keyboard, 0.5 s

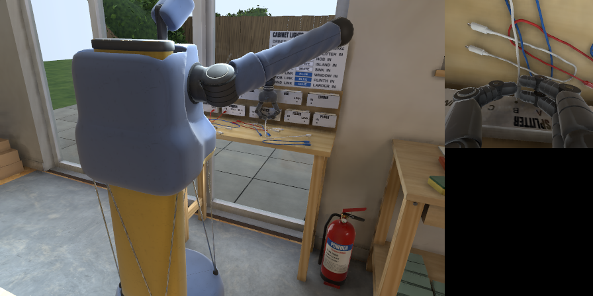R 273 480 1699, 3 99 11, -94 0 33, 2, tips 0 -14 160, 15 9 160, -15 11 161. Camera 1377, 1 37 93, 100 -1 0

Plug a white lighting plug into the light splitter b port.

> d5 w10 x2
